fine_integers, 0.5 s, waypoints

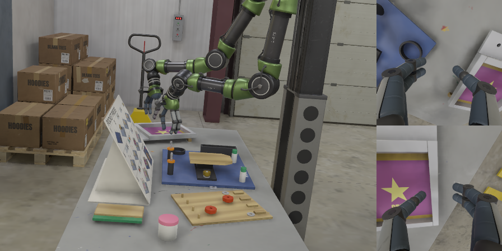R 540 -338 84, 8 -7 -99, 47 -88 10, 52, tips 0 -35 145, 12 34 146, -12 34 147. L 453 -11 98, 0 1 -100, 59 -81 -1, 52, tips 0 35 145, 12 -33 147, -12 -34 147. Base. Camera 492 1853 587, -6 -97 -24, -100 4 8
53965,-33824,8372,29584,7493,853,5190,0,-3501,14540,1152,3397,14649,-1152,3401,14651,45280,-1068,9810,-29802,-9729,-22,5210,0,3544,14541,1152,-3338,14681,-1152,-3414,14666,0,0,0

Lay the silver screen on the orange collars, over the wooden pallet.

54103,-32842,7564,30692,6427,-51,5178,0,-3536,14532,1152,3418,14640,-1151,3454,14653,45612,-13337,7582,-30713,-6447,40,5185,0,3486,14570,1152,-3353,14629,-1151,-3424,14659,0,13,-2
